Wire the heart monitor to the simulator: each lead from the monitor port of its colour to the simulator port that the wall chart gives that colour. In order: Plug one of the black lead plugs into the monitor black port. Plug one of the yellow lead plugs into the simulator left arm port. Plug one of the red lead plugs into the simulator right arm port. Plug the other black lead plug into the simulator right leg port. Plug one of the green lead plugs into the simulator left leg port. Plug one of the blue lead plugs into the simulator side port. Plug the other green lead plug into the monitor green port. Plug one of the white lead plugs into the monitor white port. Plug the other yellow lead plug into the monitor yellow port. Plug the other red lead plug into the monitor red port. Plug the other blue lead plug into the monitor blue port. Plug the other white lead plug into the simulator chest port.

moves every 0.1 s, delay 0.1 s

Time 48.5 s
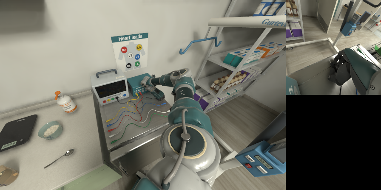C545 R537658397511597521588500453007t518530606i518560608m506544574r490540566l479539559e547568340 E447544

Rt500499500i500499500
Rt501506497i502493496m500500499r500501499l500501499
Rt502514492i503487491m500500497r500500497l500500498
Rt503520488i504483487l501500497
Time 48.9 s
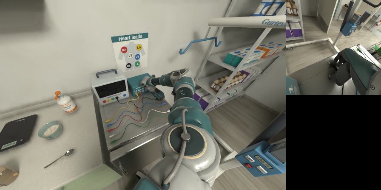C545 R537658397511597521588500453001t518533606i519555607m506544573r490540565l479539559e547568340 E447544

Rt502518490i503484489m500500497r500500497l501500497
Rt502520489i504482488m500500497r500500497
R500497498t502519489m500500497r500500497l500500498
R500489498i504481487m500500497r500500497l500500498
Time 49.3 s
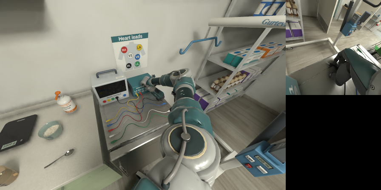C545 R537658397511597521588500453000t518535605i519555608m506544570r490540562l479539556e547568340 E447544

R500481498500499500500i504481486m500500497r500500497l500500498
R496475496500494502500
R492473494500488505500m500500497r500501498l500501498
R490477492500485506500
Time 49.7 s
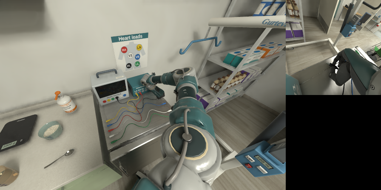C545 R536651397509597522590501456000t518535606i519555608m506544566r491540559l479539553e551565339 E447544

R489483491500484506500
R487489491500483506500m500501498r499501499l500501499
R487493491499483506500
R487495491499483506500
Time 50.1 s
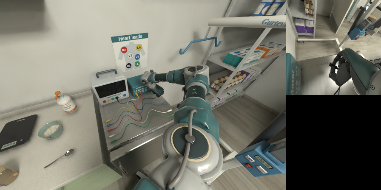C545 R531644394496597522597509478000t518535606i519555608m507544564r490541557l479540552e560561336 E447544

R487496490500483507500r500501499l500501499
R487497490500483507500
R487499490500484507500
R487500490499484506500
